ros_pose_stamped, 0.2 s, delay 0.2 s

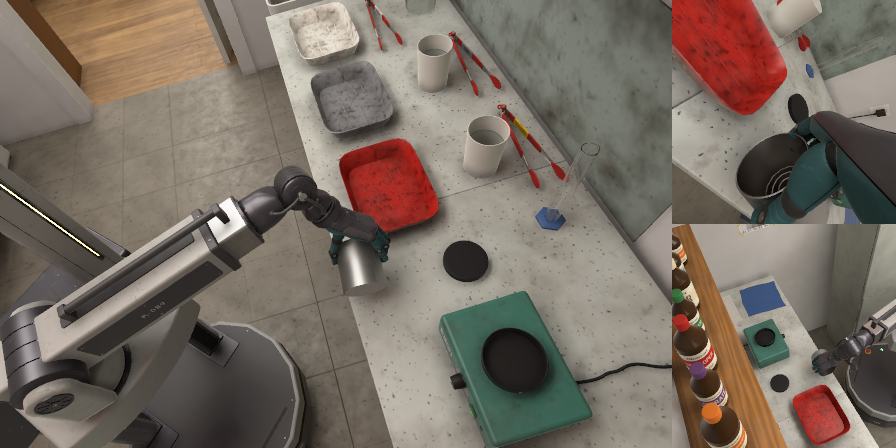R 398 471 89, 17 -35 -92, 73 67 -12, 86, tips 16 -6 123, 21 98 121, 4 93 123, -13 91 119, -28 91 103. Camera 655 152 903, -36 38 -85, 86 50 -14
pose: {position: {x: 0.3980, y: 0.4714, z: 0.0885}, orientation: {x: 0.382, y: 0.902, z: -0.132, w: 0.148}}
gripper: {position: 0.0863}
thumb: {thumb_x: 0.0162, thumb_y: -0.0060, thumb_z: 0.1227}
index: {index_x: 0.0211, index_y: 0.0977, index_z: 0.1208}
middle: {middle_x: 0.0045, middle_y: 0.0928, middle_z: 0.1230}
ring: {ring_x: -0.0127, ring_y: 0.0909, ring_z: 0.1193}
little: {little_x: -0.0284, little_y: 0.0913, little_z: 0.1035}

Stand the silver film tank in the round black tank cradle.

pose: {position: {x: 0.4345, y: 0.4660, z: 0.1273}, orientation: {x: 0.482, y: 0.870, z: -0.035, w: 0.102}}
gripper: {position: 0.0713}
thumb: {thumb_x: 0.0162, thumb_y: 0.0420, thumb_z: 0.1187}
index: {index_x: 0.0208, index_y: 0.0742, index_z: 0.1234}
middle: {middle_x: 0.0041, middle_y: 0.0777, middle_z: 0.1220}
ring: {ring_x: -0.0126, ring_y: 0.0879, ring_z: 0.1193}
little: {little_x: -0.0283, little_y: 0.0913, little_z: 0.1037}
